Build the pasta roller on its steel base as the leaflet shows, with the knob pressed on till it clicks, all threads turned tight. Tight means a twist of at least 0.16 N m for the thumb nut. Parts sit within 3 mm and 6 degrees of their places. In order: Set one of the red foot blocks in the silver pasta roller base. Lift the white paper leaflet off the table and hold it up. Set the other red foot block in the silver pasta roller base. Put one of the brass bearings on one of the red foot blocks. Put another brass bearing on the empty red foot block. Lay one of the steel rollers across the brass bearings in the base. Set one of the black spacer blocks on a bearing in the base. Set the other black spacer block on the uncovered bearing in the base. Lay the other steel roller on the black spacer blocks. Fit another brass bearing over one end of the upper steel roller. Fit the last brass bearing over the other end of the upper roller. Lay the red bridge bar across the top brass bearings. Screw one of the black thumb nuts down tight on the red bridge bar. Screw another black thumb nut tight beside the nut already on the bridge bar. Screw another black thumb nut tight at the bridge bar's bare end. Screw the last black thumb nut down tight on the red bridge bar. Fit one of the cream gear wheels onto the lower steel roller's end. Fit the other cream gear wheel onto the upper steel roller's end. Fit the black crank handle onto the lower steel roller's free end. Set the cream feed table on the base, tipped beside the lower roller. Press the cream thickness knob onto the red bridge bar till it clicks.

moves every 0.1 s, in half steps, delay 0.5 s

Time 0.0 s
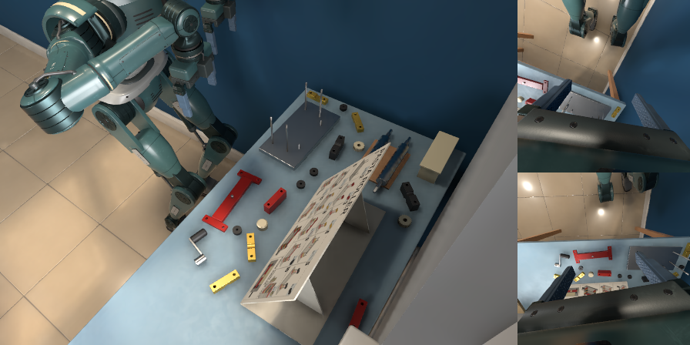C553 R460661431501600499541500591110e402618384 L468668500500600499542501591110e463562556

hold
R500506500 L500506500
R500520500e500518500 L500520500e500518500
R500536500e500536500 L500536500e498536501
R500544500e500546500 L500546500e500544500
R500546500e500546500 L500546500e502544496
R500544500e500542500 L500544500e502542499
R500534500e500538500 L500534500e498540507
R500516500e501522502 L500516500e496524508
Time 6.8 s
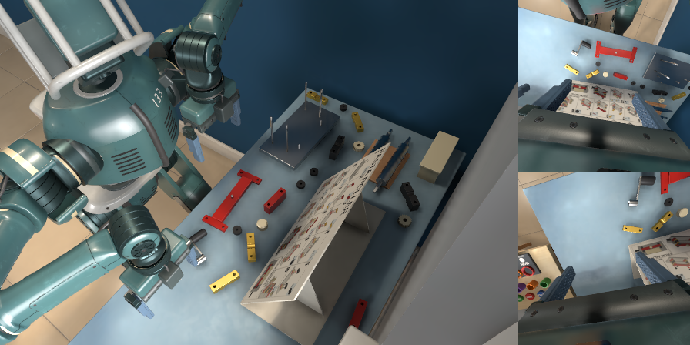C553 R454675317500600499558500581110e388632282 L475650386500600499558501581110e497585458

L518516497505504507500e533524487
L525522498508506509500e546536485
L530530500511506512500e551546481
L535538499511506515500e557556481
L538544502512506516500e558564482
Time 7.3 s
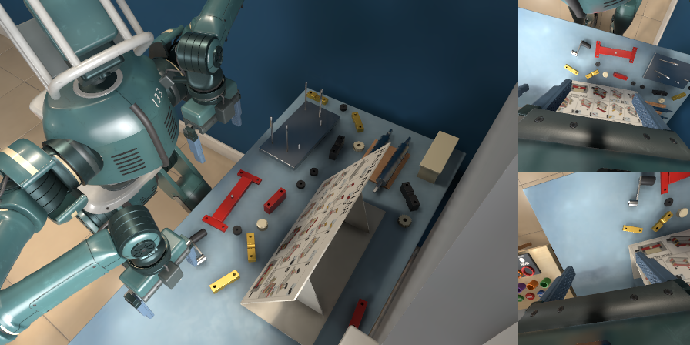C553 R454675317501600499558500581110e388632282 L475651386498600500559501581110e499586457

L540552506512506516500e557570484
L539558508514504515500e552574487
L538560512514502515500e545576489
L533558514514502515500e538574493
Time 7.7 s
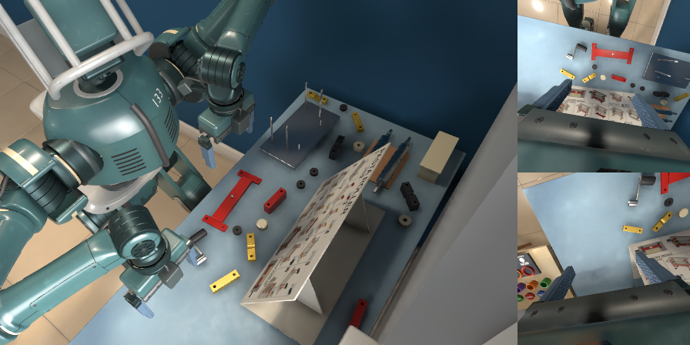C553 R454675317501600499558500581110e388632282 L482657386489599507562501578110e510596453

L528556517512502513500e530566497
L522550517511502512500e523556499
L516540515509500508500e516544500
L512528511506500505500e510532501
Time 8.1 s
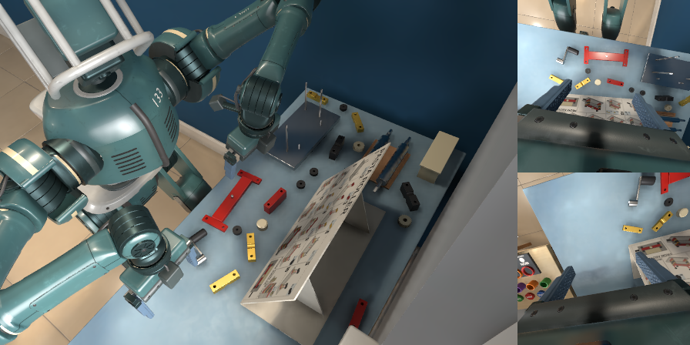C553 R454675317500600499558500581110e388632282 L491669387478596518565501576110e521612450

L506514505e506520502
Le501504499
hold
hold
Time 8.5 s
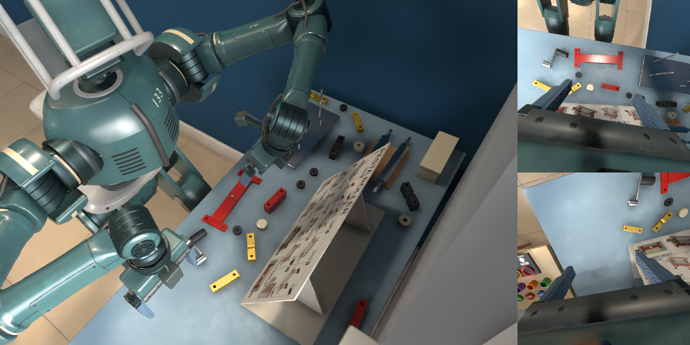C553 R454675317501600499558500581110e388632282 L496680391469591526565500576110e527625450

hold
L506518502500500500492
L512540505501500501484
L517560507
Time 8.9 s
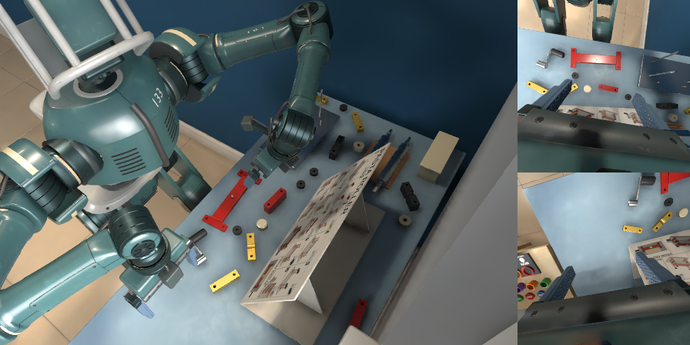C553 R454675317501600499558500581110e388632282 L497682392468591527565500576110e527627450

L523576510
L525586511e506534505
L523588510
L520584510
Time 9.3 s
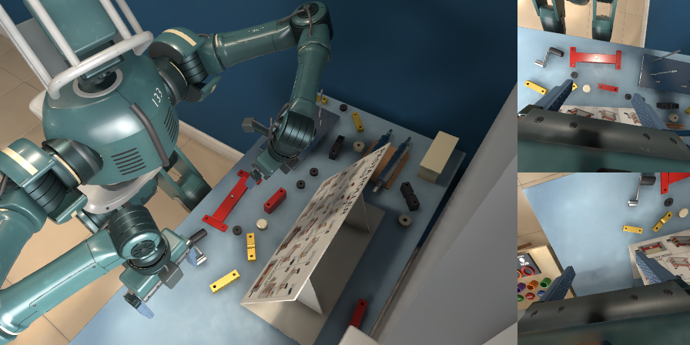C553 R454675317500600499558500581110e388632282 L498686392468591528565500576098e528629450

L518580510
L506564511
L496542510
L496520507
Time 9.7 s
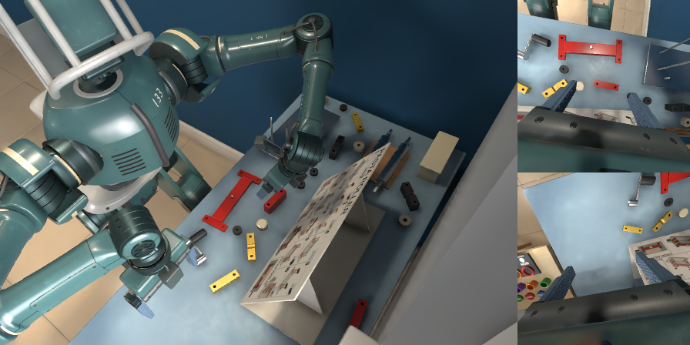C553 R454675317500600499558500581110e388633282 L503705394468590528565500576094e530637451

L499506501
hold
hold
hold
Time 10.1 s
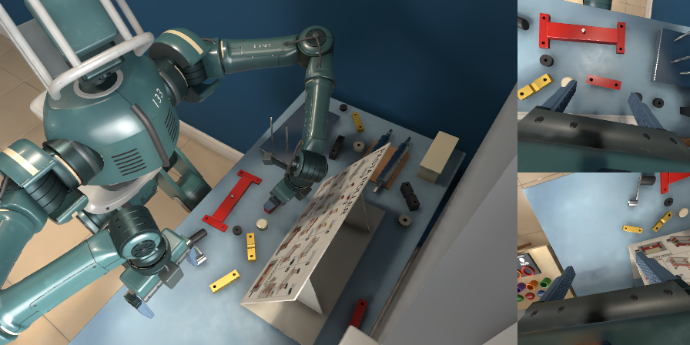C553 R454675317501600499558500581110e388632282 L505719397468590528565500576094e530644452

hold
hold
L500498500
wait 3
L497516503
L493534505
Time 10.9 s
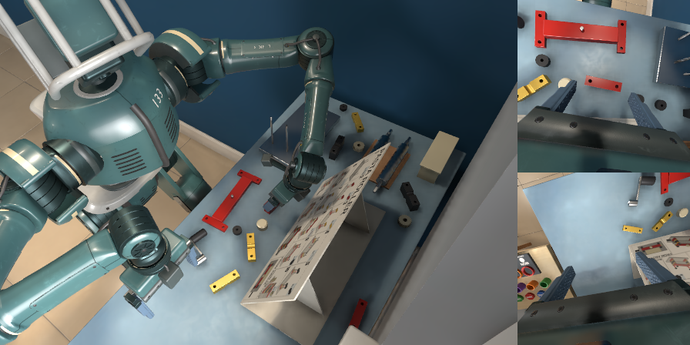C553 R454675317500600499558500581110e388632282 L505719397468590528565500576094e530645452

L489542509
L488540511e500512500
L488534511
L491526508
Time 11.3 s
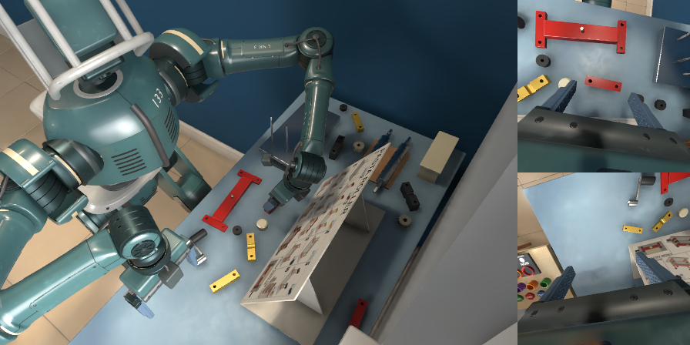C553 R454675317500600499558500581110e388632282 L504722397468590528565500576094e530645452

L496514504
hold
L500500500
L500500500500500500471
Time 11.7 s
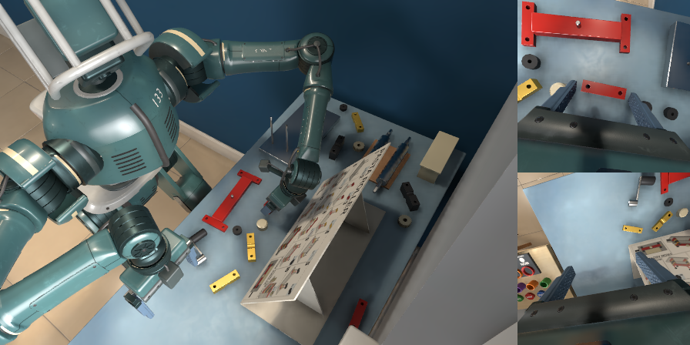C553 R454675317500600499558500581110e388632282 L502730399468590528565500576094e530649451

hold
hold
hold
hold
hold
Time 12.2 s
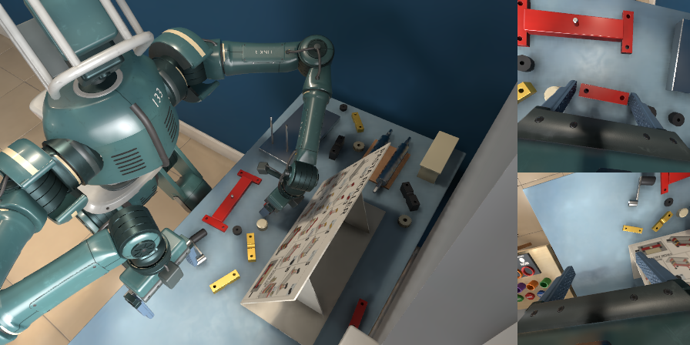C553 R454675317500600499558500581110e388632282 L502731399468590528565500576094e530650451

hold
hold
L500476506499496499500
L501452514498490496500
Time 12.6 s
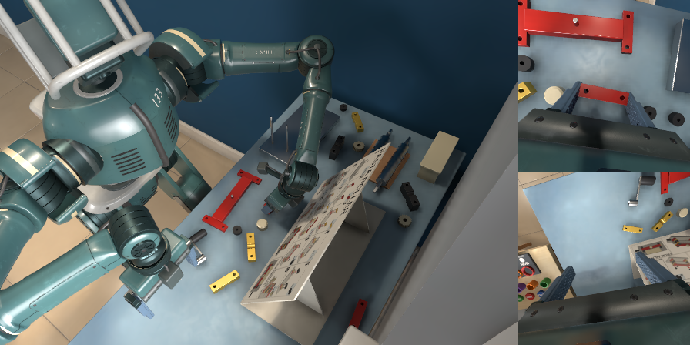C553 R454675317500600499558500581110e388632282 L502731400468590528565500576075e530650451

L503434530497472492500
L507426544497454489500
L507424549497446489500
L504430547498444490500e468472605
L506436545498442493500e461480599
L506440545497440495500
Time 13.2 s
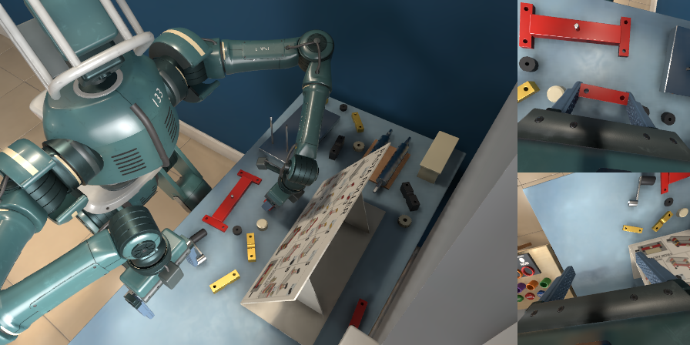C553 R454675317500600499558500581110e388632282 L502724402469592525560499580075e530645460

L507444546496440496500
L507450549496440499500
L508454555497442503500
L508460560496442504500
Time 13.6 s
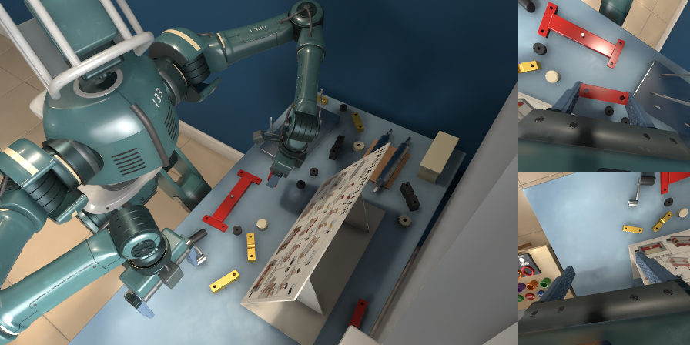C553 R454675317500600500558500581110e388633282 L503708412469595509522498597075e523639483

L508470566495442509500
L510480573494442510500
L512492583495446512500
L512502583497452513500e401560543
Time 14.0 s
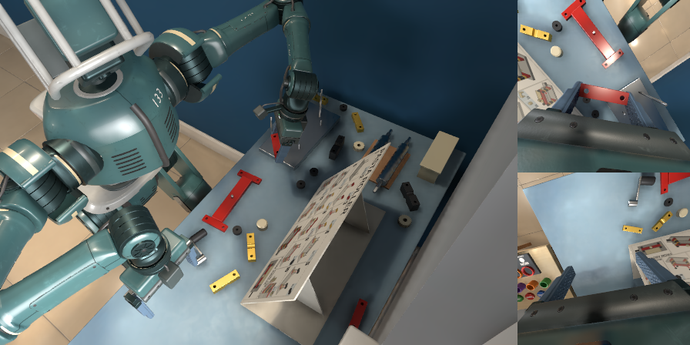C553 R454675317500600500558500581110e388632282 L505696423471595491476502597075e509644504

L508514563498466509500
L505522537499484504500
L502518515501494501500
L502506504
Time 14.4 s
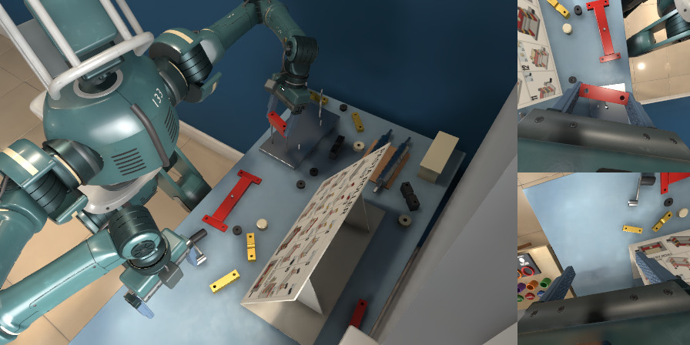C553 R454675317500600500558500581110e388632282 L507690439472593474437503577075e487656520

hold
hold
hold
L494504489503500500500
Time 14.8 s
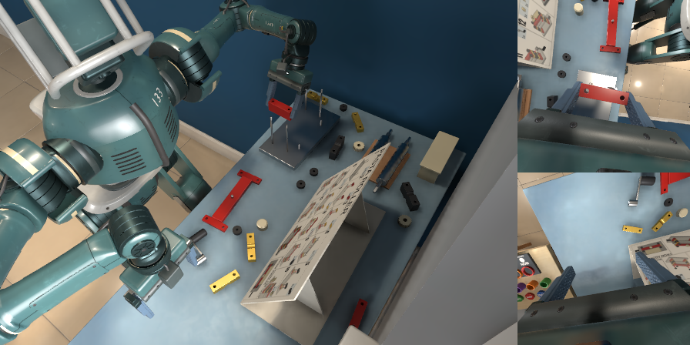C553 R454675317500600499558500581110e388632282 L509694451474590467421500562075e475662524

L488508481506500502500
L489512482506500502500
L495514490503500500500
L497514497
L499514499500500500500
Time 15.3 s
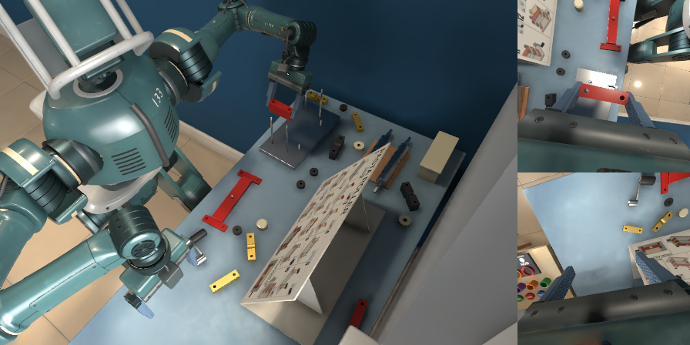C553 R454675317500600499558500581110e388632282 L508694451474591467421500561075e476662524

L501512499
L503508497
L500504497
hold
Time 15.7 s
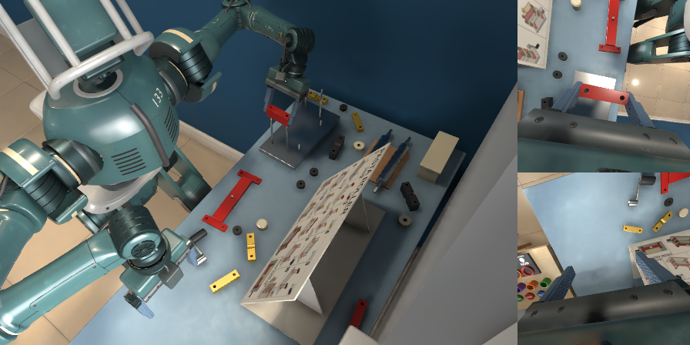C553 R454675317500600499558500581110e388632282 L507697447473592470421497561075e478660524

hold
L501504499500500500500
L501510496
L501514496
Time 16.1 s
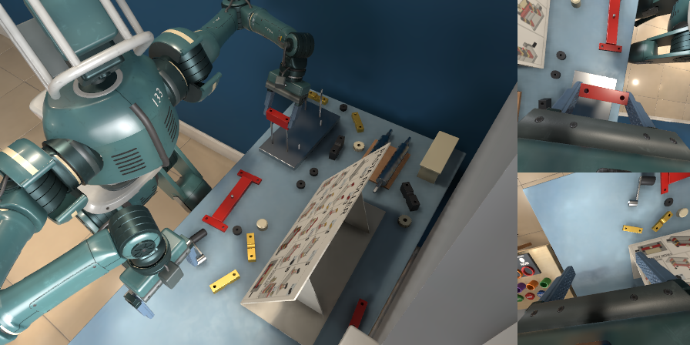C553 R454675317500600499558500581110e388632282 L506699447473592471421496561075e478660524

L501518496
L501530499493500499500e483512504
L500544500489500498500
L500558500
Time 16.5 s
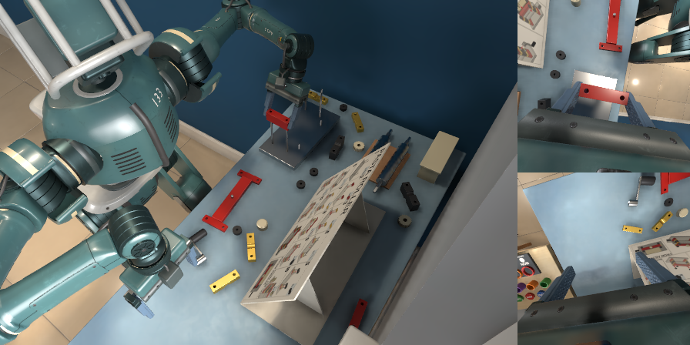C553 R454675317501600499558500581110e388632282 L506700447473592471421496561075e478660524

L500566500497500500500
L500568500e503498500
L500564500e510492498
L500552500e520478496
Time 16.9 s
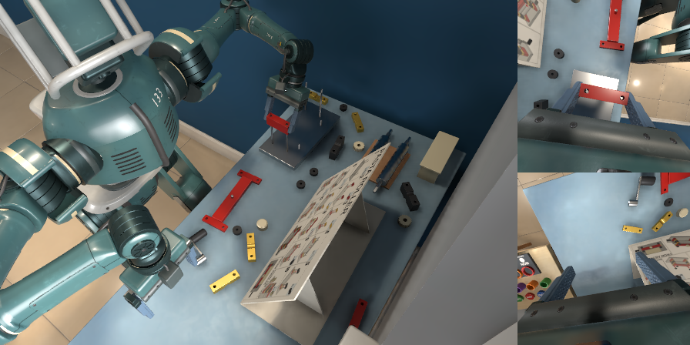C553 R454675317500600499558500581110e388632282 L507707447474591467421499561075e475661524

L500538500e520476496
L500520500
hold
hold
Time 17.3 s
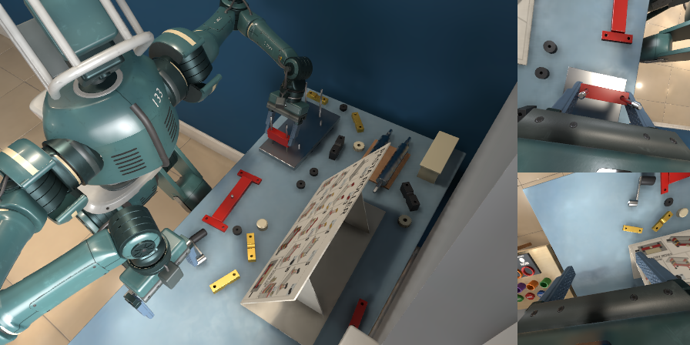C553 R454675317500600499558500581110e388632282 L507722447473590466421500561075e476660524

L499504501500500500511
hold
hold
hold
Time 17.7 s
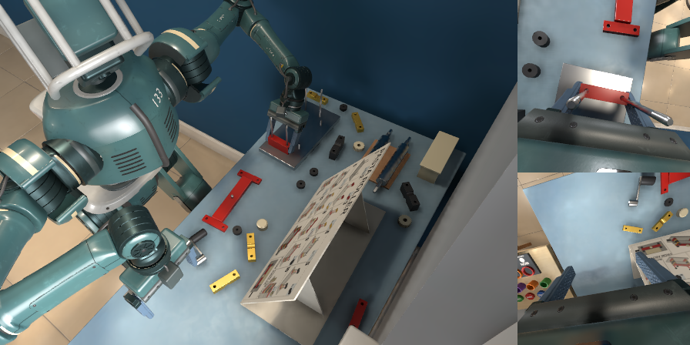C553 R454675317501600499558500581110e388632282 L507726447473590466421500561075e478657524

R503498500500502500490 L500494500
R519488509501506499500 L507476507
R541478517505514497485 L514454515
R568474529511526497500 L514428518
